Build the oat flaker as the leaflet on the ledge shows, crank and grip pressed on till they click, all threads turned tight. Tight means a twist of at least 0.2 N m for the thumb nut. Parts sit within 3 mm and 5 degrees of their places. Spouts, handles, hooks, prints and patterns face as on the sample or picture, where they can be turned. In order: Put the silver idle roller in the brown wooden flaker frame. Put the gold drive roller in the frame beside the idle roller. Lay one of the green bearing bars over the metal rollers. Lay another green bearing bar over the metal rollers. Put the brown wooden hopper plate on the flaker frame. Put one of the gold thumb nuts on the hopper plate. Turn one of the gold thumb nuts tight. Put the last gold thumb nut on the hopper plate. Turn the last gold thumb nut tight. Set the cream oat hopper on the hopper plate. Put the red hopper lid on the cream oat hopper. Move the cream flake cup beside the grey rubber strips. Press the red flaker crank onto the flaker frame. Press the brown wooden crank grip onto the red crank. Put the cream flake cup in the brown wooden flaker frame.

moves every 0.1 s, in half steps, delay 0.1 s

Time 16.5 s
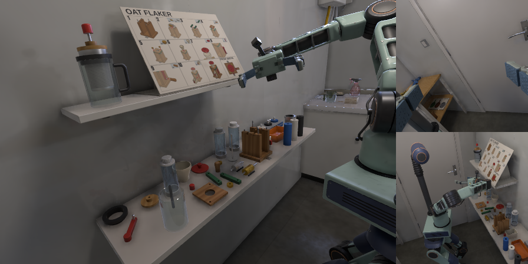C519 R548514393469515406409523534138e651484433

hold
Re492484488
Re478458468
Re466444454
Re459444452
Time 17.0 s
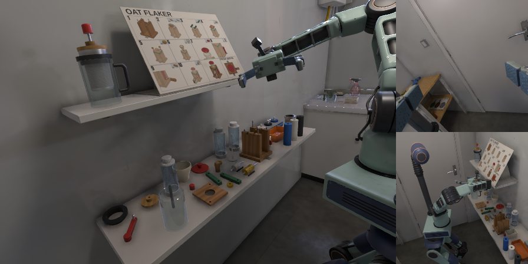C519 R548514393469515406409523534138e649480430

Re457450451
R498500499e454454452
Re452458453
Re450464457
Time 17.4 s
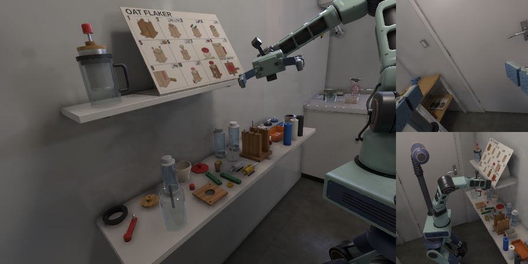C519 R548514393469515406409523534138e640469419

Re452470459
R500500500e459478467
Re479490483
hold
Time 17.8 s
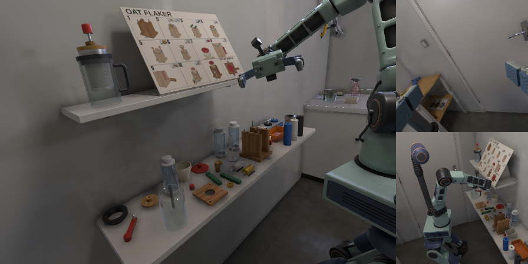C519 R548514393469515406409523534138e630462410

hold
B498501503
B491505514
B479511531
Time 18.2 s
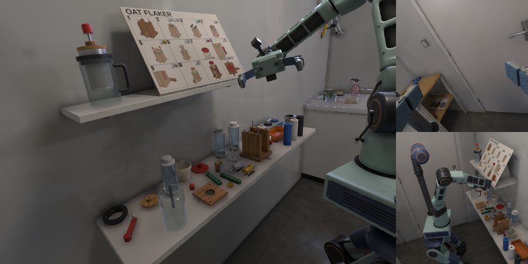C519 R548514392470515406409523533138e629462409

B468516548
B461519558
B458520561
B461519558
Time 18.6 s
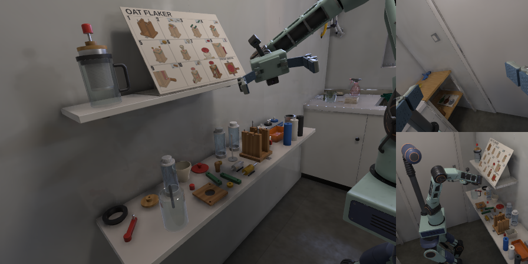C519 R545514364484515402405523519138e624462396

B468516549
B478511534
B490505515
hold
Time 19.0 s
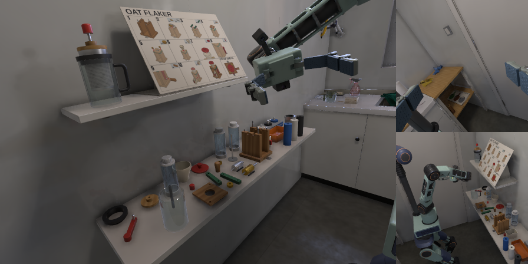C519 R546514339497515401403523506138e619462379

hold
hold
hold
hold
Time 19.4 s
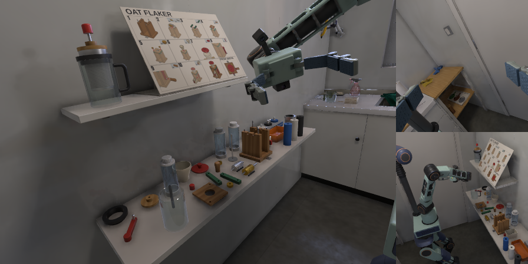C519 R546514340497515401403523507138e619462379

hold
hold
R497502503504502501500
R491504507507506503500
R487506510511510504500e510494485
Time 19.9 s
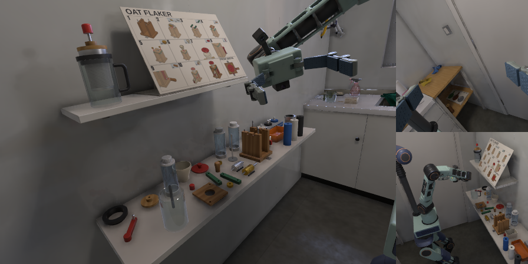C519 R545514340495517401403522508138e619461378

R482508514515512506500e516492482
R477512521519516507500e514488475
R472514528522518509500e515486467
R468516532526522510500e514486460
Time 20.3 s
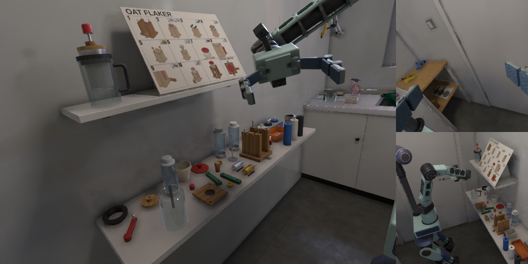C519 R541516344484528405403516521138e622459374

R464518542531524510500e512484453
R462522552535526509500e507484449
R459524561538526508500e502484445
R460526570540528507500e494486444
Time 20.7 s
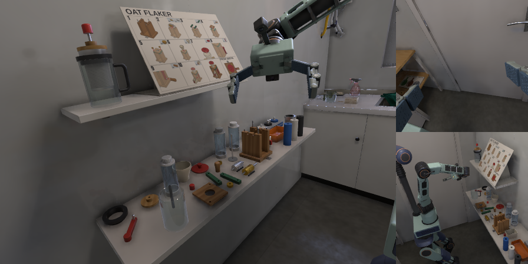C519 R533520355465548420409501541138e625456365

R461528583543528506500e489488442
R463530595543528504500e479490440
R467530601544528502500e467492442
R472532609546528499500
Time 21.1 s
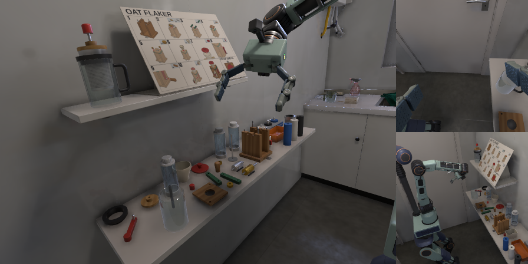C519 R525526373449568447419482556138e622454353

R481538615545526496500e449498450
R487542615542524493500e440502457
R496550614539522488500e435508468
R506556604534518485500e437512480
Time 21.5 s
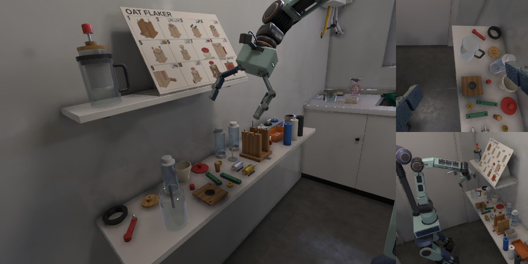C519 R522534398445582482429466562138e611453343

R516566595529516481500e433514489
R526574586523514479500e431518496
R535582576518512477500e429522504
R543586566513512477500e432524514
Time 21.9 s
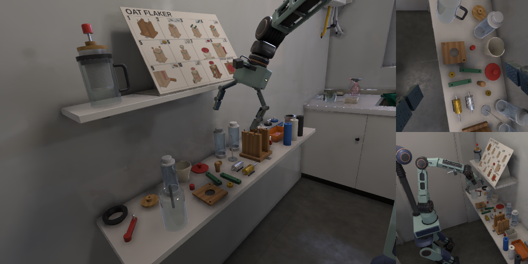C519 R526549418457590504431464562138e596457340

R547588560511510478500e436526520
R550586552506510479500e442530527
R551580544504508480500e449530531
R552574538503506482500e455528532
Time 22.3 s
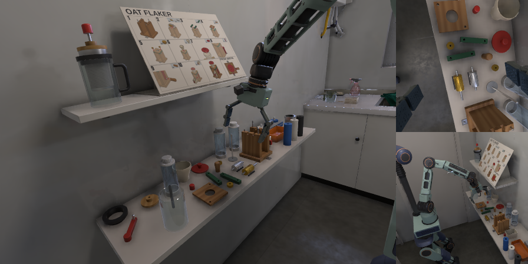C519 R537568430473596512430472566138e581463346

R548566530501506486500e464526531
R542558523499506487500e471524529
R536546518500504489500
R529536514498504493500
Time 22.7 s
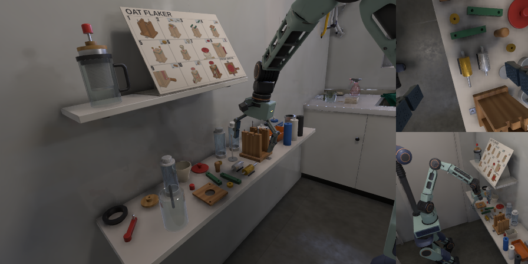C519 R547582437484598512430480568138e573469353

R520524508500504496500
R509512504
R502504501501500498500
R500500500
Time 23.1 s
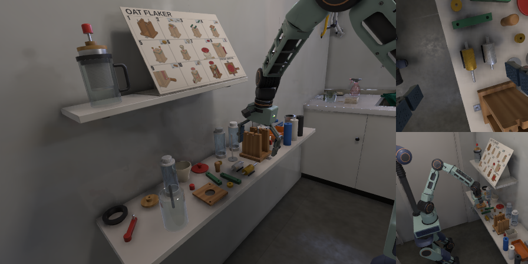C519 R550587438487598513431482570138e570471356

hold
hold
R485490505502500505500
R468484511509498510466
R454492518515496517500
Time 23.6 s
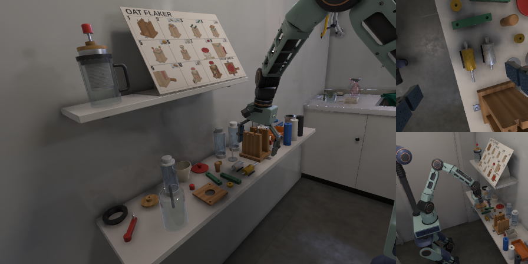C519 R549586439486598513431481570138e570471356

R448510523516496519460
R449538527511498511460
R449564525500500500460
R447574520491502490460
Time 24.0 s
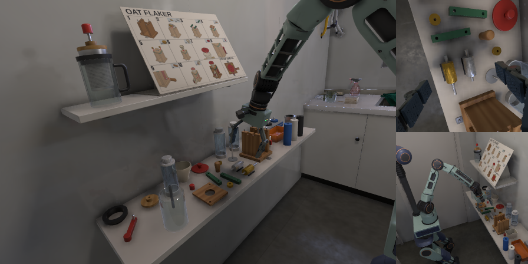C519 R539588443476594522432467565106e571472358

R452570518485504483460
R466554515488502487465
R482536514494502493500
R494516509497502497500
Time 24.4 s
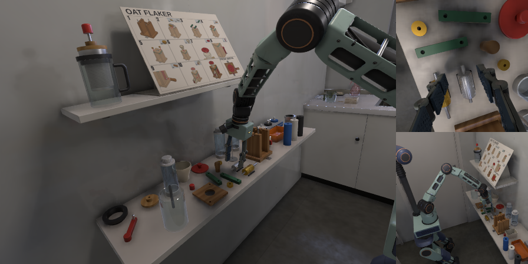C519 R528603448486598514430480569048e556488365

R497506501
hold
hold
R508506512502502501500
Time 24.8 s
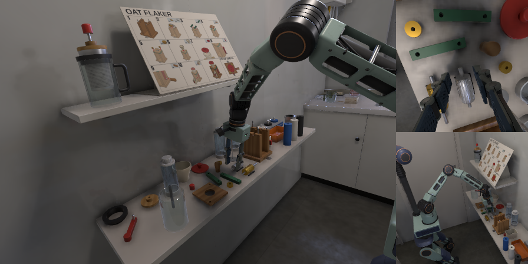C519 R527605449488598513431482570042e554491367

R517516522502506501500
R523522524
R522520521
R517516517
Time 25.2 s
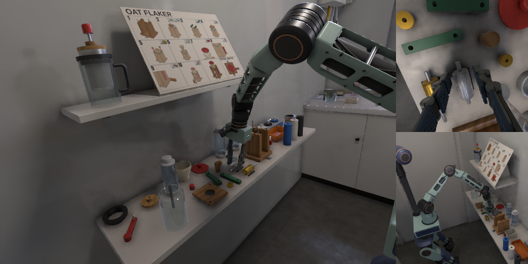C519 R531608452488598514433481571042e554492370

R514512514
R508508507
hold
hold
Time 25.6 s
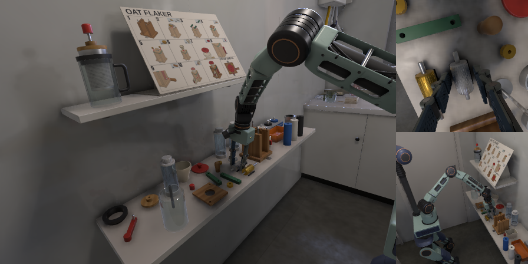C519 R534611455488598514432481571042e555494374

R500500500500500500479
hold
hold
hold
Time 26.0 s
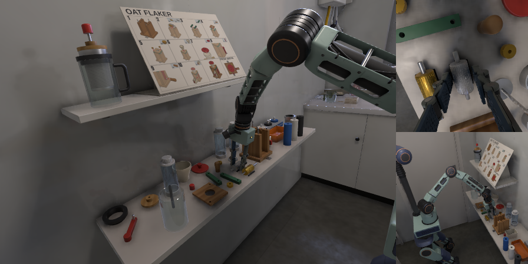C519 R534611455487598514433481571033e555494374

hold
hold
hold
hold
R498482499
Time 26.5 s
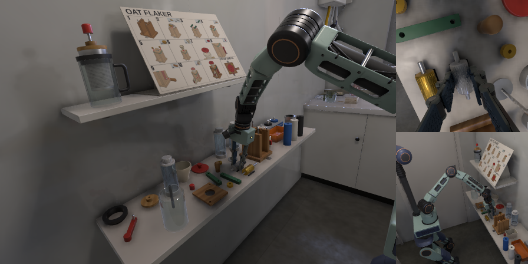C519 R534611455487598514432481571029e555494374

R499464497501500503500e505482483
R507446494508502507500
R519434490513502511500
R540424492515502512500
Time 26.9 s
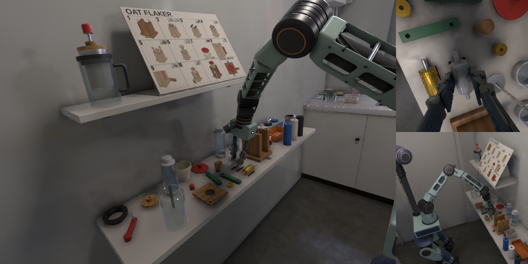C519 R534603454484597518434476571029e557489370

R556420499515504512500
R562418501512504513500
R563418503511502511500
R565418510512502509500
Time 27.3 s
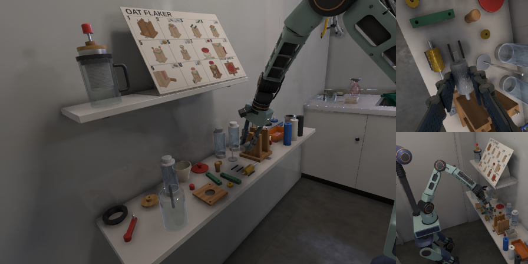C519 R547585454475592529439462569029e572472363

R561420515512502509500
R559422525513502511500
R556424539514502514500e564472491
R544440558516498515500
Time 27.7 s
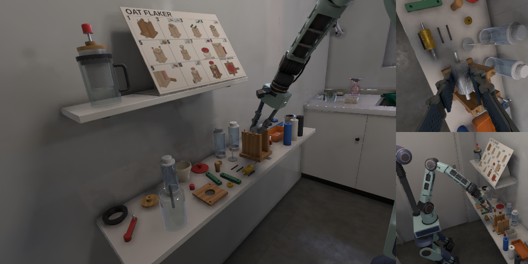C519 R560568458468587538443450566029e590461358

R526460575518496514500
R507492587518498516500
R493520588518498516500
R485548576512498509500
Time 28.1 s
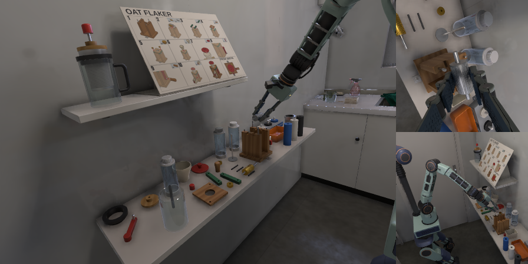C519 R565562474457577547448437558029e595461365

R482562557507498505500
R485556533
R492542514e477526530
R497520501
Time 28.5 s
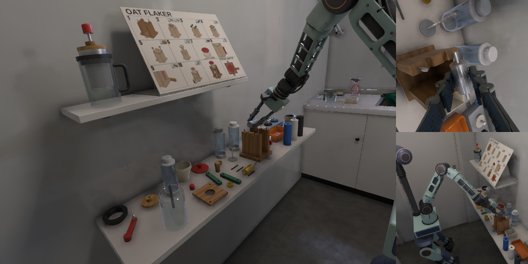C519 R562574486454574550450432554029e589470380

hold
R501500498
hold
hold
R501504498500498500500
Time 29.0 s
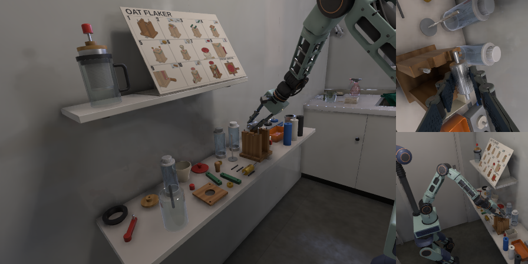C519 R562576486454574550450432554029e587471381

R501508498
R501510498
R501508496
R501506498
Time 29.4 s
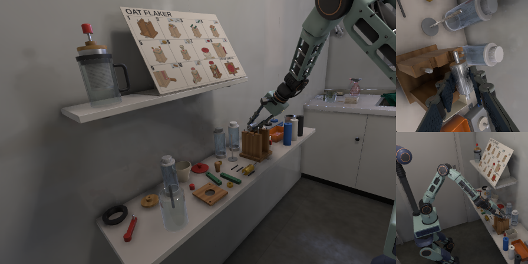C519 R562578486454574549449433553029e586472382

R500506500
R500508500
R501508498
R501510498
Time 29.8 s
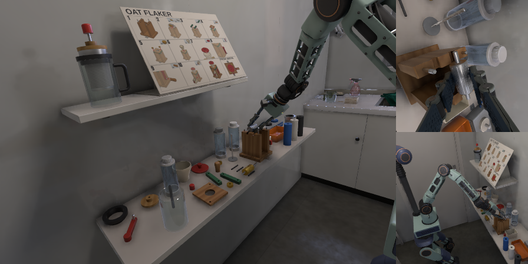C519 R562580485454574549449433553029e586473383

R500510500
R500510500
R502508501
R503508499
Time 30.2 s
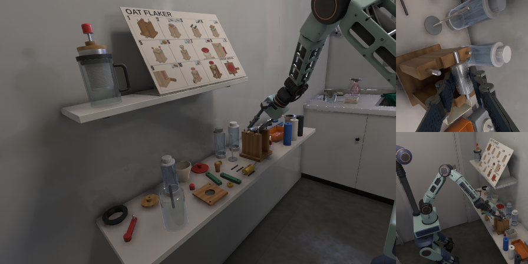C519 R562582485454574549449433553029e585474385

R501510498
hold
R500498500
hold
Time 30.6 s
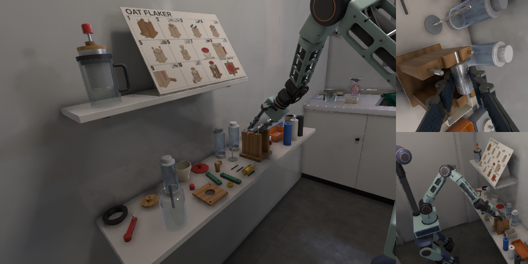C519 R562583486454573550450432553029e585475385

hold
hold
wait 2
R500500500500500500511
hold
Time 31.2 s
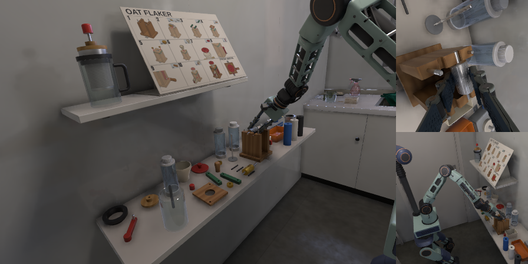C519 R562583486454574549449432553029e585474385

hold
R502500501
hold
R500500500
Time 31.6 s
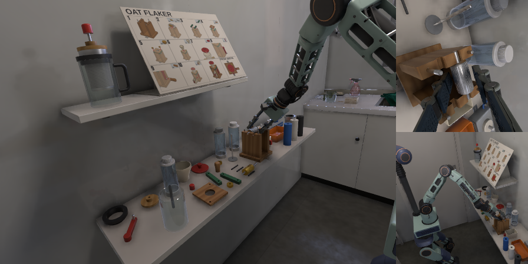C519 R562583486454574549449432553040e585475385

hold
hold
R507486492
R517472483
R522464476
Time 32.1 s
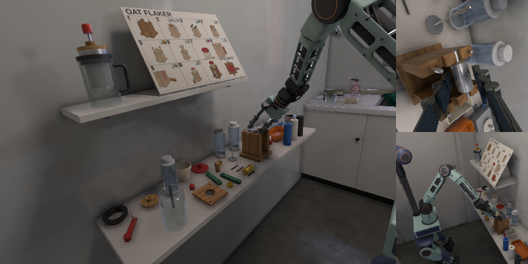C519 R563581485454574550449432553040e586474384

R524464473
R530456462
R535452449501498498500
R529464432495498491500
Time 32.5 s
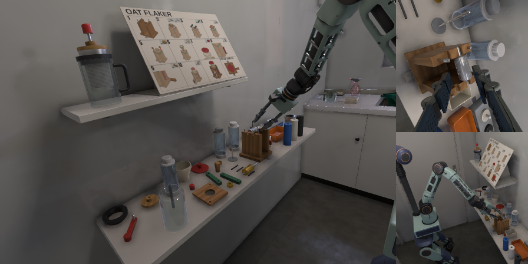C519 R570572477454574550449432553040e592466377

R516484420487500484500
R485508423482500480500
R459530430481500477500e468500462
R438546443479500477500
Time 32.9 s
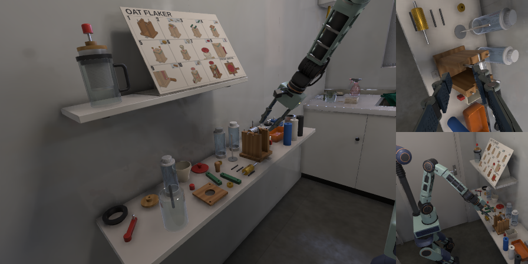C519 R570570461463582543442444559040e599459363

R427554452478502479500
R427560456478502480500
R431564458477502482500
R441568459476502484500
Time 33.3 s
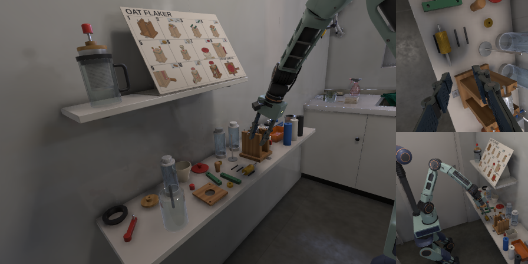C519 R554583450477593528435464567040e582465360

R453568460478500485500
R472556474485500490500
R486540486491500494500
R494522493
